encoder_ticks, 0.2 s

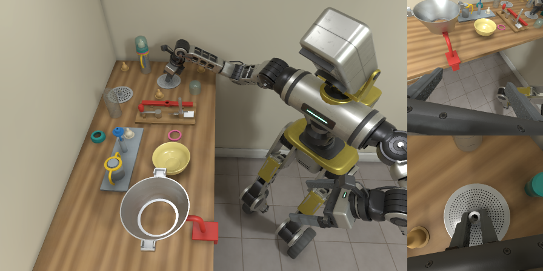R joints -27 46 68 92 -142 94 21, 183 -719 21, 16 -37 -91, -92 -39 0, 18. L joints 55 61 -23 127 -72 77 -16, 369 143 251, 26 -74 -62, -96 -25 -10, 110. Torso joints 377. Camera 778 220 896, -42 -48 -77, -76 65 1
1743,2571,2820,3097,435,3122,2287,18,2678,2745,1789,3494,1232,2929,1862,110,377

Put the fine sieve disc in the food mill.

1743,2571,2820,3097,435,3122,2287,0,2679,2745,1789,3494,1232,2929,1862,110,377
